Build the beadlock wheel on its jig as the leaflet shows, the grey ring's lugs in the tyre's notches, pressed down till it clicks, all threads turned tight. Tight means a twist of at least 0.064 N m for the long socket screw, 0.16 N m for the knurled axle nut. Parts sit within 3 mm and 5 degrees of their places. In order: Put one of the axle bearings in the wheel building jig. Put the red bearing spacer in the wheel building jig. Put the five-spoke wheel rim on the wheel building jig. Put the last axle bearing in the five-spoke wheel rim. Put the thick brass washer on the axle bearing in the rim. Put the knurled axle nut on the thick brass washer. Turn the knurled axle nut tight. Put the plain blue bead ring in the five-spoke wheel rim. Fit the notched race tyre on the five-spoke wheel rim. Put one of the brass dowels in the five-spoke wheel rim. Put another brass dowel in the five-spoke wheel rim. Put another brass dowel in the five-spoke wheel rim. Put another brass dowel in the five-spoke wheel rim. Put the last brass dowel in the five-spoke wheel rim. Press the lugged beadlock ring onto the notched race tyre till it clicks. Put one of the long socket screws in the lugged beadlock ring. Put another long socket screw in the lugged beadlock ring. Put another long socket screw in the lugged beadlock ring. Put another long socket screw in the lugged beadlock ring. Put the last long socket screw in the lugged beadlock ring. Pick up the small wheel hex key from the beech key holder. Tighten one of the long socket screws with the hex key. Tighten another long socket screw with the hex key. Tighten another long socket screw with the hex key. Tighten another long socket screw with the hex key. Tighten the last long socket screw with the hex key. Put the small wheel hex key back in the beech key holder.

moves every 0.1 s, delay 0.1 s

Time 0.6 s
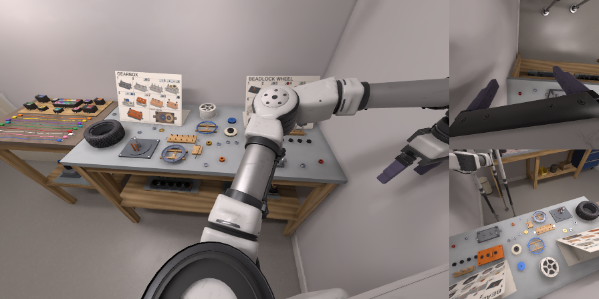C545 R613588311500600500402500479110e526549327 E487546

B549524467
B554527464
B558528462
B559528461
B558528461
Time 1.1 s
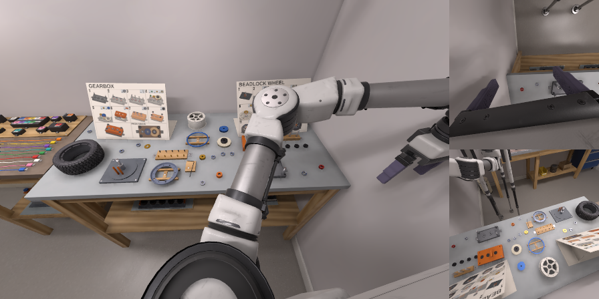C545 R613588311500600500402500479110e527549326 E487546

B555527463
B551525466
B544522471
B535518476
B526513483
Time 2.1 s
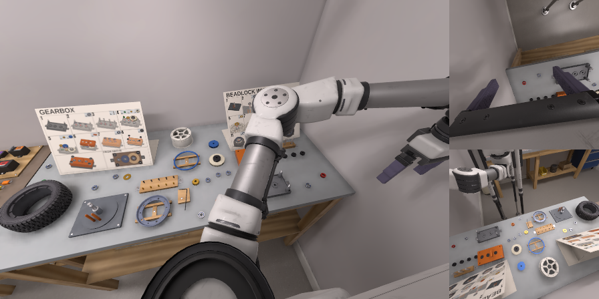C545 R613588311500600500402500479110e526549329 E487546

hold
hold
hold
E504499
E520494
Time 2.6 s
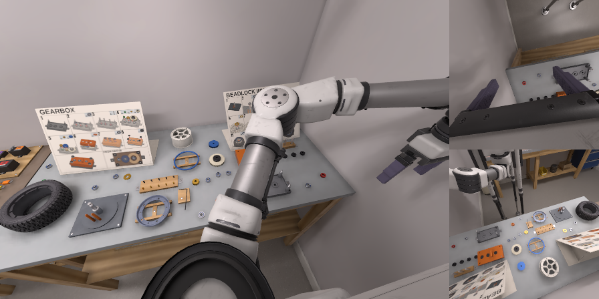C545 R613588311500600500402500479110e526549328 E487546

E542488
E554485
E546487
hold
hold
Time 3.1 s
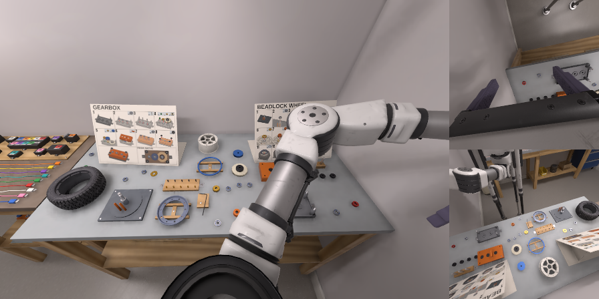C542 R626589285500600500400500499110e545550320 E499542

hold
hold
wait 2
R496519512500500500460
R491538525500500500460
R489546531500500500460
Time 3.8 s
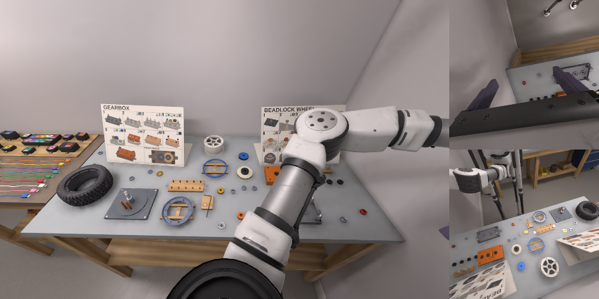C542 R627592284500600500400500502110e546552320 E500542

R489545530500500500460
R489544529500500500460
R489544529500500500466
R489545530
R489545530
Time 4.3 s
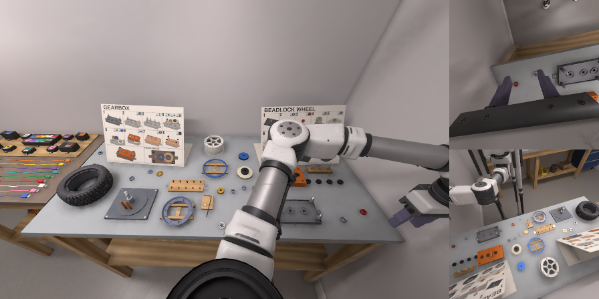C542 R621616300500600500400500502044e536565329 E500542

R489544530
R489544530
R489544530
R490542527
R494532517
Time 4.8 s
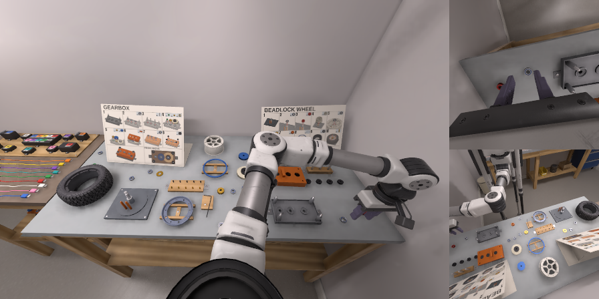C542 R616640316500600500400500502039e527577334 E500542

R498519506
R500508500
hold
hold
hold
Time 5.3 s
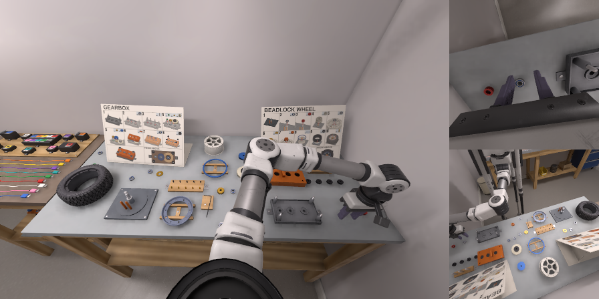C542 R614650320500600500400500502039e525581335 E500542

hold
R505504510
R511508519
R513510522
R512509520
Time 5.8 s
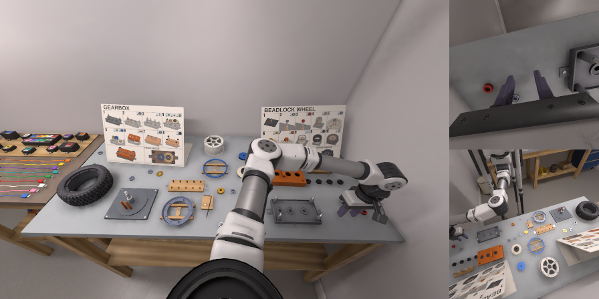C542 R616652324500600500400500502039e527582335 E500542

R508509513501500499500
R503509505
R500509501
R500508500
R500505500
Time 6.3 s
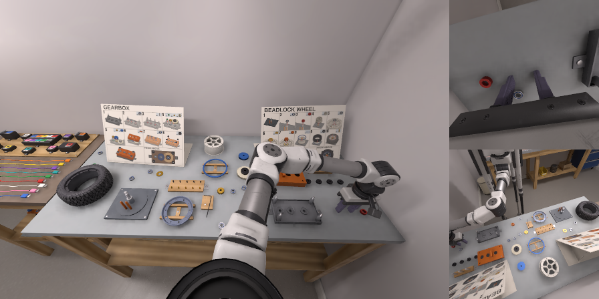C542 R620657330500600500400500502039e530585333 E500542

hold
hold
R500490500
R501479502
R506480510
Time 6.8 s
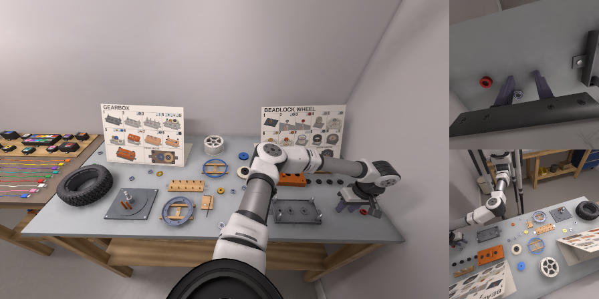C542 R620654330500600500400500502039e530585333 E500542

R510491518
R513498523
R513501523
R508506514
R503512504
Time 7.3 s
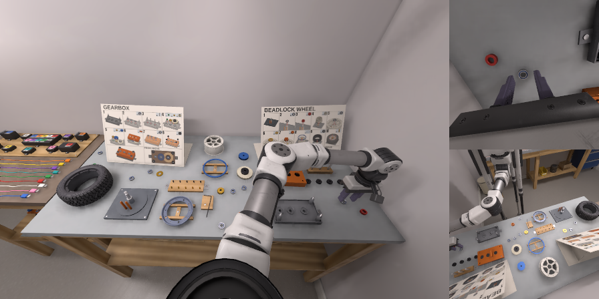C542 R626651340500600500400500502039e535583331 E500542

R500516501
R500515500
R500509500
hold
R500501500
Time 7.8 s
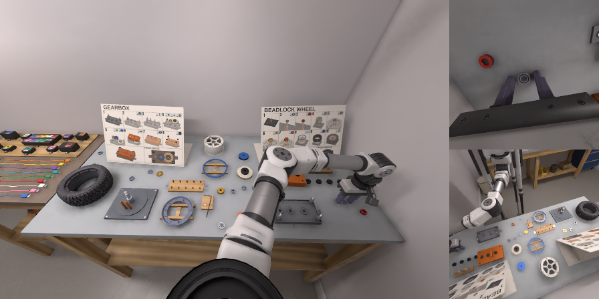C542 R626657340500600500400500502039e536586331 E500542

hold
R500501500500500500494
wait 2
R501501500500500500494
hold
R501501500500500500494
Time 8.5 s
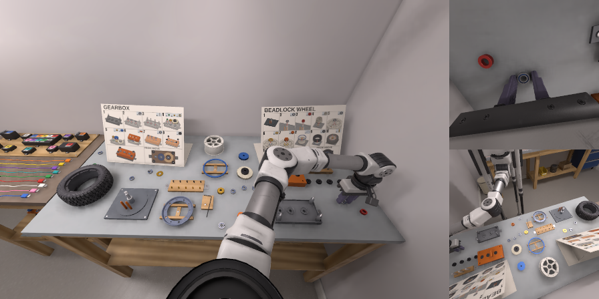C542 R626657340500600500400500502029e537586331 E500542

hold
R500501500500500500494
hold
R500501500500500500494
R500500500
R500495500500499500500
R497487500500497500500
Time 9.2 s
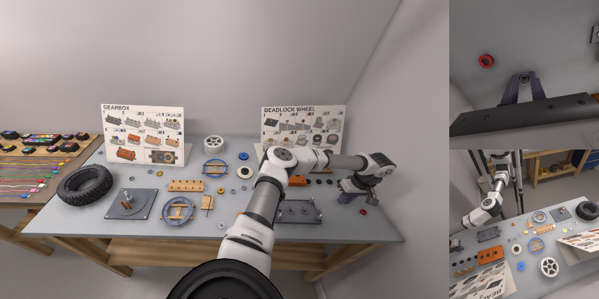C542 R626657340500600500400500502023e537586330 E500542

R481471500500496500500
R463459500500496500500
R449462500500496500500e447480517
R442473499500496500500e441487515
R437484500499496500500
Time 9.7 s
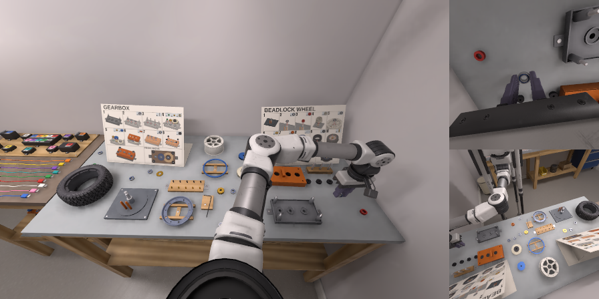C542 R612642340500600501400500495023e522578336 E500542

R433491500499496501500
R431496499499495501500
R432496499500495501500
R432497500500496500500
R431497500499496500500
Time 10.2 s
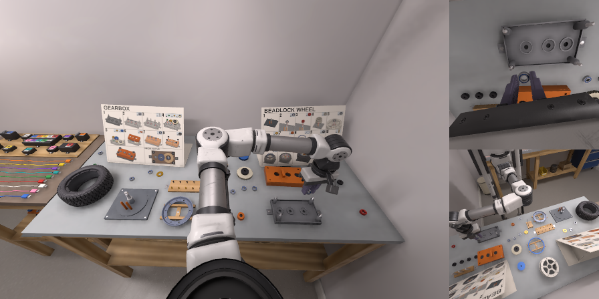C542 R578638340500600501401501487023e487574339 E500542

R431498500499496501500
R431498499499496501500e436500473
R431498499500496501500e436502467
R431499499500496501500e440500462
R432499500500496500500
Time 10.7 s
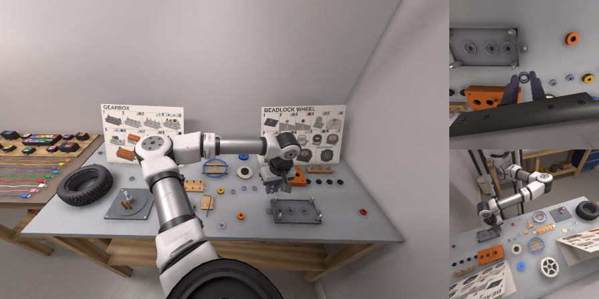C542 R541636341500600501402501480023e451573326 E500542

R432498500499496500500
R432498499499496501500
R432499499500496501500
R432499500500496501500
R432498499500496500500
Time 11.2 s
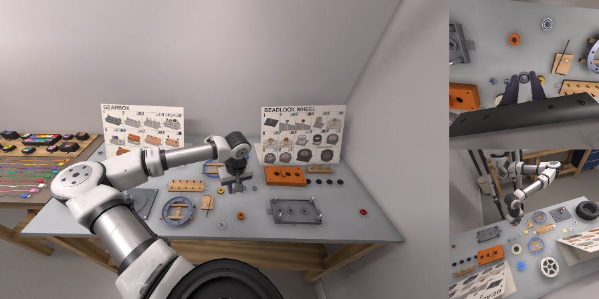C542 R505635341500600500404501473023e424572300 E500542

R433498499500496500500
R433498499500496501500e481504449
R433498500500496501500
R432498500500496501500
R432498499500496501500
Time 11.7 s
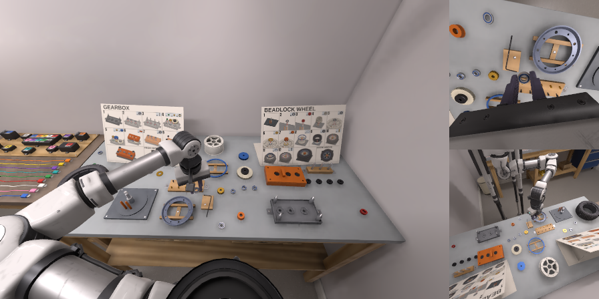C542 R468634341501600501406501466023e410573271 E500542

R433499499500496500500
R433499499500496500500
R433498499499495501500
R433498499500495501500
R433498500500496501500
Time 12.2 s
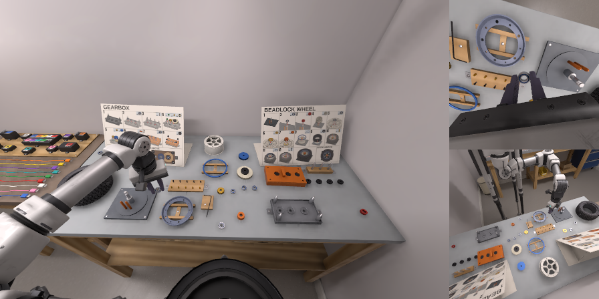C542 R432633341501600500409501459023e408574254 E500542

R433499500500496500500
R438499500500496500500
R461501499
R487503500
hold
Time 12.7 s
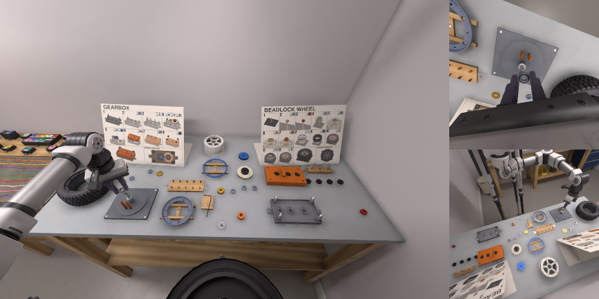C542 R401633341501600500412501453023e408574251 E500542

R501501501500500501500
hold
hold
R503501501
R505503502
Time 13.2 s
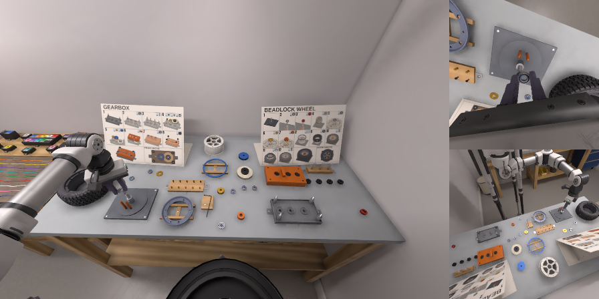C542 R400633341500600500412500453023e408574251 E500542

R506504502
R505505501
R503505501
R501507500
R500512500
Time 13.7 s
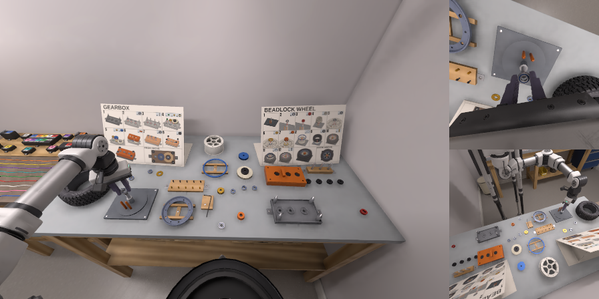C542 R403635342500600500412500453023e408575251 E500542

R500517500
R500519501
R500518501
R500514500
R500508500
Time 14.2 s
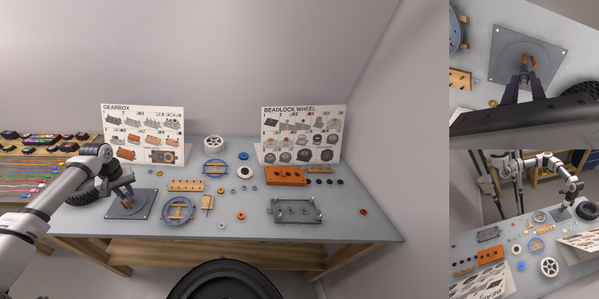C542 R403644342500600500412500453023e407579252 E500542

hold
hold
R500501500500500500515
hold
hold
hold
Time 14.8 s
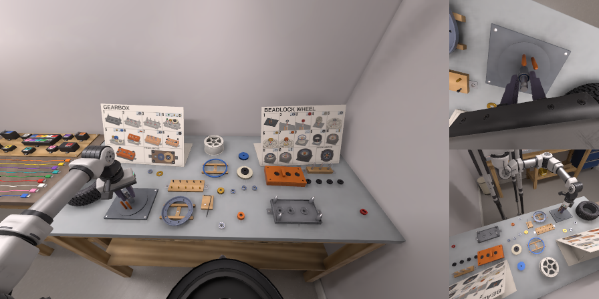C542 R403646342500600501412500453025e407580252 E500542

hold
hold
R500498500
R500489500e500497500
R500478500e500494500
R500473500e500489500
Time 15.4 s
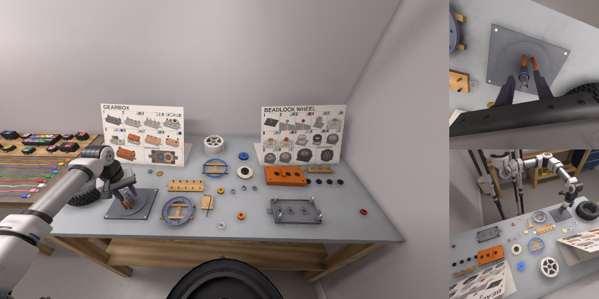C542 R403644342500600500412500453038e407580252 E500542

R504474500
R523481499
R546490498
R560496497
R564499497
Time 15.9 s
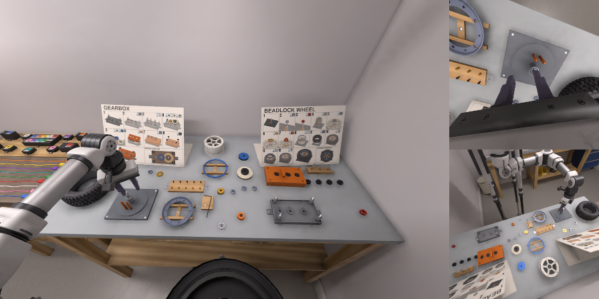C542 R413634342500600501412500453038e408575251 E500542

R565501497
R566503498
R566503498
R566503498
R566502497
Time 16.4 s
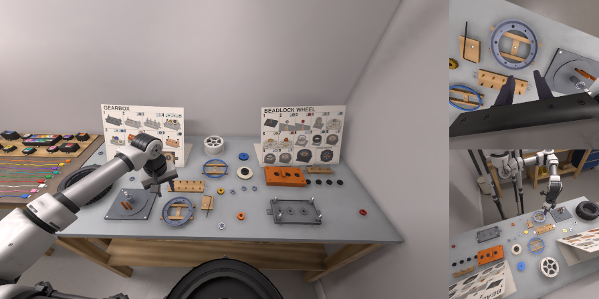C542 R447634339499600500412500453038e408573258 E500542

R566502497
R565502497e509503542
R565503497
R565503498
R566502498
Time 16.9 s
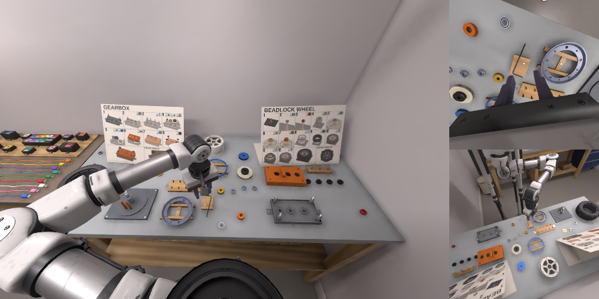C542 R482635337499600500412500453038e413573280 E500542

R566502497500500499500
R566502497
R565502497
R565502497
R565502497
